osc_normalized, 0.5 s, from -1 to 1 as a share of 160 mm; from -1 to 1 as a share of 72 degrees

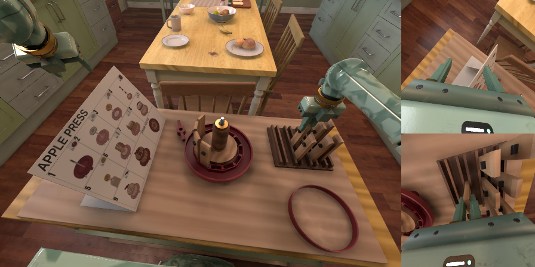R 589 -316 142, 0 1 -100, 4 -100 -1, 11. L 557 424 334, 52 24 -82, 43 -90 1, 72. Base. Head 7 52. Camera 161 9 597, 62 7 -78, 12 -99 0

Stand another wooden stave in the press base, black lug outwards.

[0.004, 0.084, 0.412, 0.001, 0.000, -0.039, 1.00, 0.000, 0.000, 0.000, 0.000, 0.000, 0.000, -0.31, 0.000, 0.000, 0.000, 0.000, 0.000]
